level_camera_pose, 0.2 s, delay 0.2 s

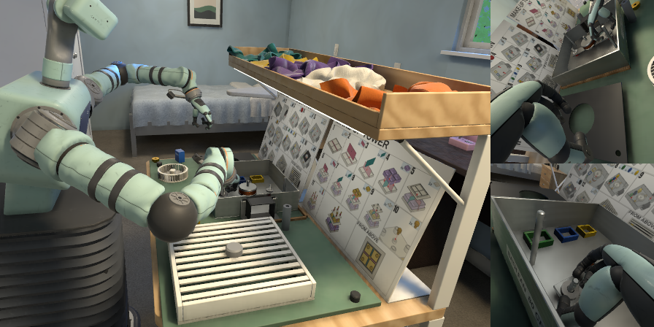R -46 491 965, -29 91 28, 70 0 72, 19, tips 14 17 91, 14 61 92, 5 37 62. L -146 375 1271, 1 100 0, -82 0 57, 19, tips 14 -17 90, 14 -61 92, 5 -36 62. Base. Camera 521, 2 37 93, 100 -4 0
R488623491471591528570500572019t500500500i500500500m500500500 L463594568501600500418500557019t500500500i500500500m500500500 B500500500

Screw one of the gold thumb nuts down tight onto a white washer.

R488618491471591528569500572019
